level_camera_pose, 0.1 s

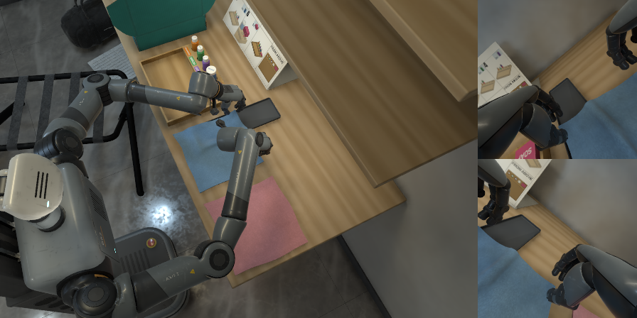R 82 1145 580, 0 100 0, 90 0 44, 25, tips 17 26 124, 25 67 124, 6 67 124, -13 40 67. L 0 1141 747, 0 100 0, -89 0 -45, 24, tips 17 -27 124, 25 -67 125, 6 -67 125, -13 -40 66. Base. Camera 1207, 2 90 43, 100 -2 0
R520786395500600500590500544025t500500500i500500500m500500500r500500500 L500785437500600500411500455024t500500500i500500500m500500500r500500500 B500500500

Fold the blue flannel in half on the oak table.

R523786393500600500590500543025t500499500 L503785435500600500410500457024r500500499 B496500514
